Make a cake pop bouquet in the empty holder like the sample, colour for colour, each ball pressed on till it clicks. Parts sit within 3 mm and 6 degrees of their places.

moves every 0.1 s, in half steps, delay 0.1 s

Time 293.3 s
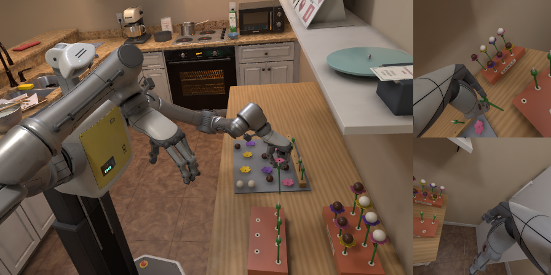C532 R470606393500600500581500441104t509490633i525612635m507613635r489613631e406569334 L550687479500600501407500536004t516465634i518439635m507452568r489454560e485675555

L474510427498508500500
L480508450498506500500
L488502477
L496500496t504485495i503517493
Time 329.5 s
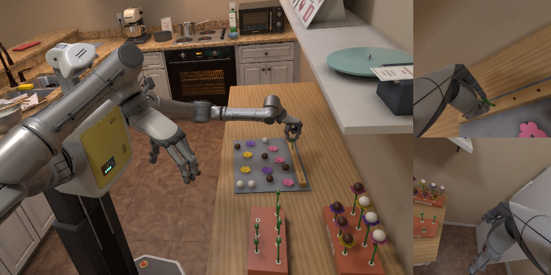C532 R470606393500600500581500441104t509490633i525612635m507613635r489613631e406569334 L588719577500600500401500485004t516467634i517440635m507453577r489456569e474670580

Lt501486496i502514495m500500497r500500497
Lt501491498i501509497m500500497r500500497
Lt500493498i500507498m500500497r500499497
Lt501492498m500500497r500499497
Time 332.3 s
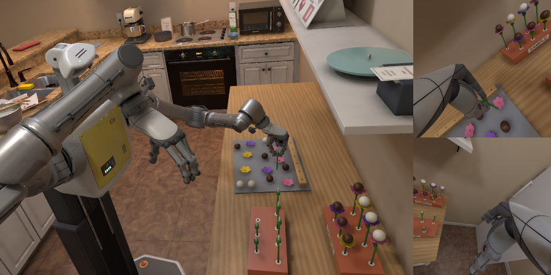C532 R470606393500600500581500441104t509490633i525612635m507613635r489613631e406569334 L554696514500600501402500521004t516466634i517440635m507451568r489453560e471676577

L444488403500518500500t501484495
L444492401500518502500t501484495
L446498401500518502500t501484495
L446506403498516500500t501484495
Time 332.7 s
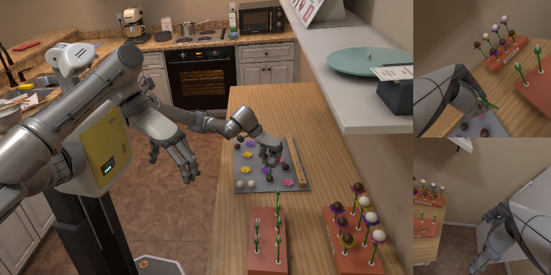C532 R470606393500600500581500441104t509490633i525612635m507613635r489613631e406569334 L545694495500600501405500533004t516466634i517440635m507451568r489453560e474679570

L446514403498514500500t501484495
L446522407500514502500t501484495
L450530411500514502500t501484495
L455534420498512500500t501484495
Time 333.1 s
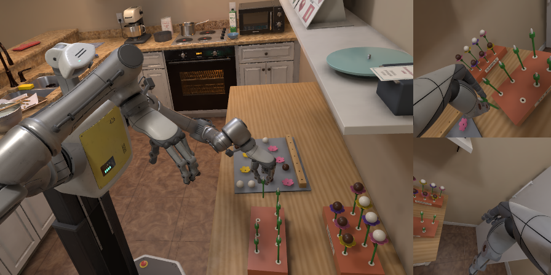C532 R470606393500600500581500441104t509490633i525612635m507613635r489613631e406568334 L534697474500600501410500543004t516466634i517440635m507451568r489453560e476684557

L463528439498508500500t500486496i502514495
L473520460500506500500t500488497i502512496
L486510481t499493498i501507497
Lt499493498
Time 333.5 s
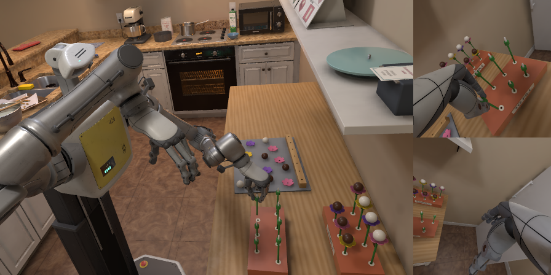C532 R470606393500600500581500441104t509490633i525612635m507613635r489613631e406568334 L526704459500600501413500549004t516466634i517439636m507451568r489453560e475689547

Lt499493498
Lt499492498i501507498r500500501
Lt499492498
Lt499492498m500501501
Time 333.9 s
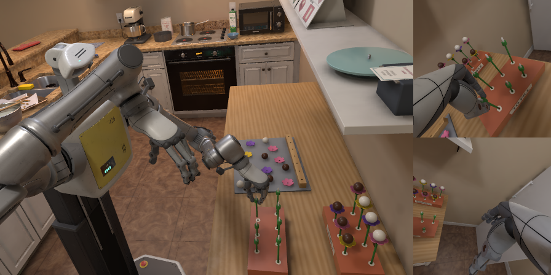C532 R470606393500600500581500441104t509490633i525612635m507613635r489613631e406569334 L526704459500600501413500549005t516466634i517439635m507451568r489453561e475689548

L500500502t499493498i501508498
Lt499493498
Lt499493498
Lt499493498
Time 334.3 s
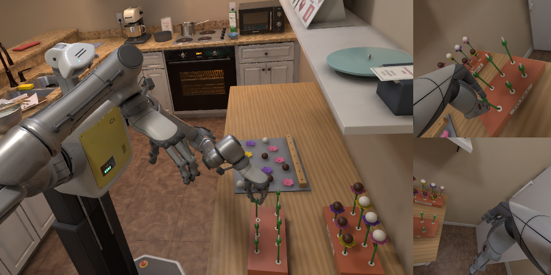C532 R470606393500600500581500441104t509490633i525612635m507613635r489613631e406569334 L526704459500600500413500549005t516466634i517439636m507452569r489453561e475689548

Lt499492498
L498498502t499492498
L500502502t499492498
L500508500500500498500t499492498
L500512498500500496500t499492498
L500512496500500496500t499492498
